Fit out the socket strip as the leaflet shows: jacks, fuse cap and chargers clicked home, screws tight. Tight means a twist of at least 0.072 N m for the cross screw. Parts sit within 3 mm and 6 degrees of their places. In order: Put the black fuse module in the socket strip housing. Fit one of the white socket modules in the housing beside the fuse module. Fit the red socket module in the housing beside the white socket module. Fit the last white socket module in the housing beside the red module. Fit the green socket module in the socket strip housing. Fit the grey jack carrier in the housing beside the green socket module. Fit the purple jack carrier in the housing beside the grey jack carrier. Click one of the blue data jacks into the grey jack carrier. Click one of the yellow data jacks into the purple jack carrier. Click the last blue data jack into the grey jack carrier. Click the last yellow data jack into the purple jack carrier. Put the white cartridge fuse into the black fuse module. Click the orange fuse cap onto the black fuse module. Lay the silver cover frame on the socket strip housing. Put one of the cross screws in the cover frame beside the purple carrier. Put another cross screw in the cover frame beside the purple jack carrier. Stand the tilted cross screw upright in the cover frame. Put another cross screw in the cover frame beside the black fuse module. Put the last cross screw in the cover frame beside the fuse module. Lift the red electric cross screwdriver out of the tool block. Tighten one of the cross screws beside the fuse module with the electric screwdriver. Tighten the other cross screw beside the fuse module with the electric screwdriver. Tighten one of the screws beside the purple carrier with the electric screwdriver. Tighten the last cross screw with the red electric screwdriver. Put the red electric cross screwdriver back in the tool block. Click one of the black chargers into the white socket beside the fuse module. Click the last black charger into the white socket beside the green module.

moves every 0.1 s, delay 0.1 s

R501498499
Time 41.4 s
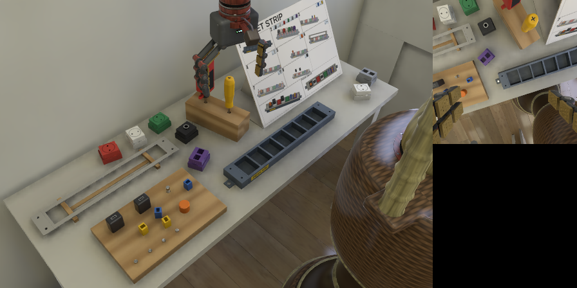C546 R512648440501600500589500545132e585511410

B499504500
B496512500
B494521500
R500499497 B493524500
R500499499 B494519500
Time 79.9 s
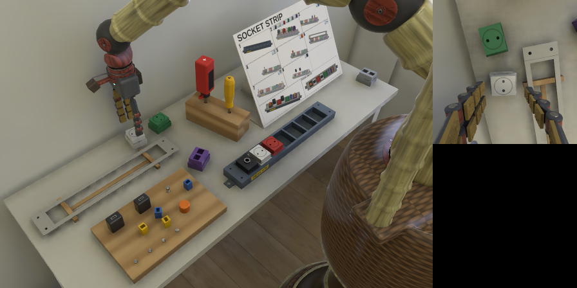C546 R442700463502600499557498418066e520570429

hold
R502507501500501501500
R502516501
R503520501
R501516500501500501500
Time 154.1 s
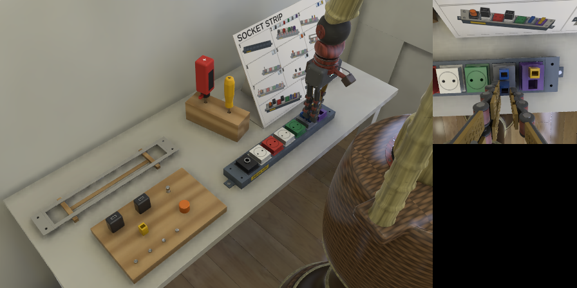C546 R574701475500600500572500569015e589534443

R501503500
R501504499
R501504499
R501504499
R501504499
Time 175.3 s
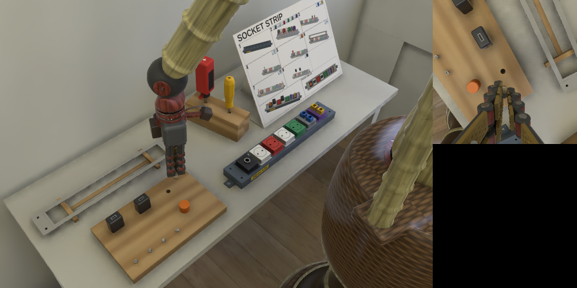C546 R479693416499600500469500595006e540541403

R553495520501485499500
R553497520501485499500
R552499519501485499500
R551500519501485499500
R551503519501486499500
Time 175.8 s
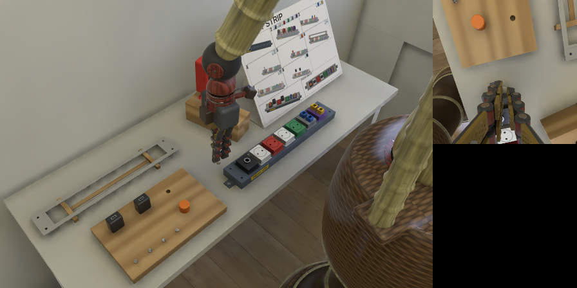C546 R510692428499600500442500581006e557531410

R543505516501488499500
R532507511501491499500
R518506507501495499500
R507503503
R502500500
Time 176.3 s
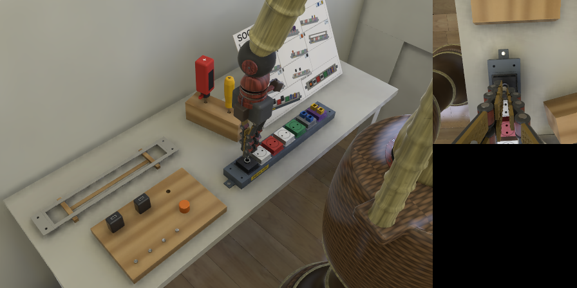C546 R524695434500600500431500573006e562531414

hold
hold
hold
R502498500
hold
hold
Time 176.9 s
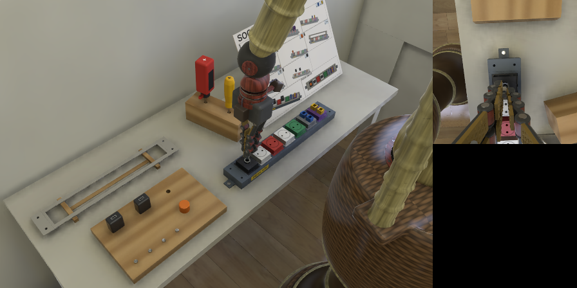C546 R524695434500600500431500573006e562531414

hold
R502500500
R502502501
R502503502
R502503502499500500500
R501503501
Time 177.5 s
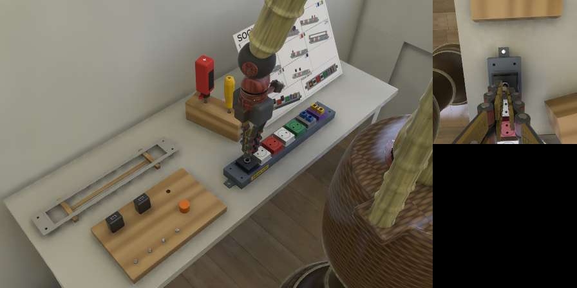C546 R524697434500600500431500573006e561532415

R501503500
R501503499
R501498499
hold
hold
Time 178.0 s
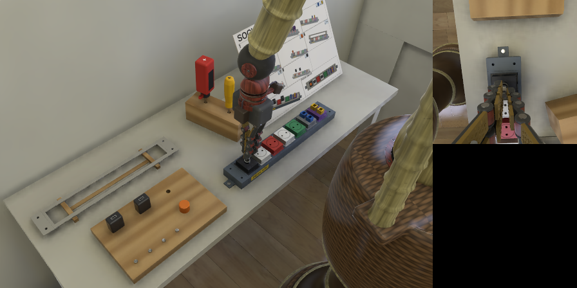C546 R524698435500600500431500573006e560533416

hold
hold
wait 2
R502499500
R502501500
R501502499
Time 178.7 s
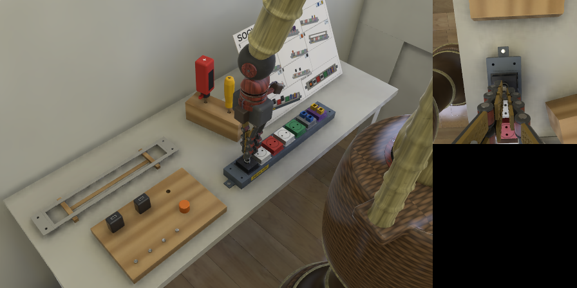C546 R524698435500600499431500573006e560533416

hold
hold
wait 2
R501501500
hold
R502501500
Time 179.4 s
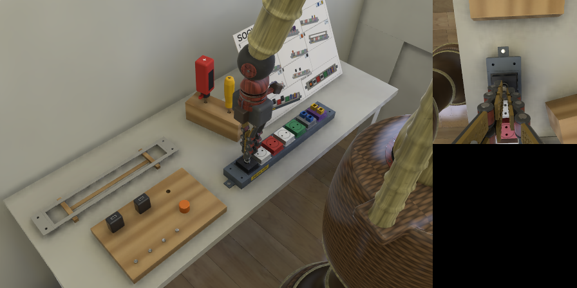C546 R524698435500600499431501573006e560533416

R503501500
R503501499
hold
R503501498
R503502497
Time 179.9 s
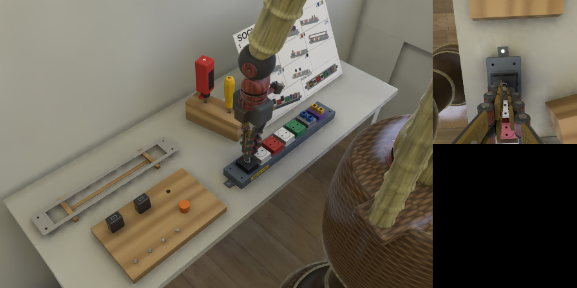C546 R524698435500600500431500573006e560533416

hold
R502501498
R501501498
hold
R501502499
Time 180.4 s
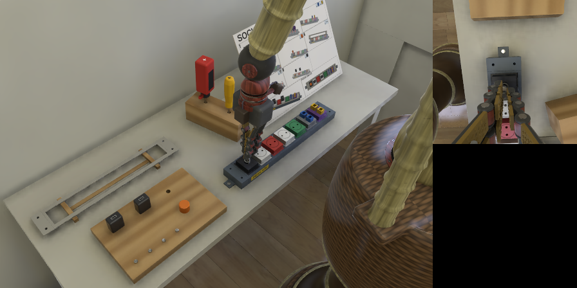C546 R524698435500600500431500573006e560533416

R500502500
R501501501
R501501502
hold
R502500500
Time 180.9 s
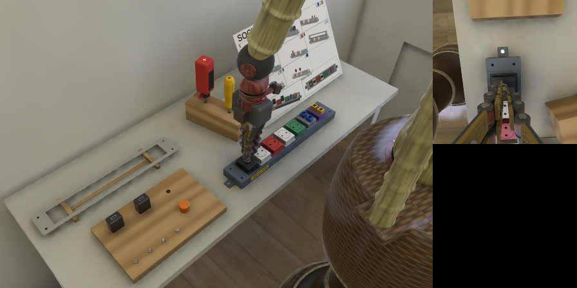C546 R524699435500600499431501573006e560533417

R502499499
R502500499
R502501499
R502502499
R501502499
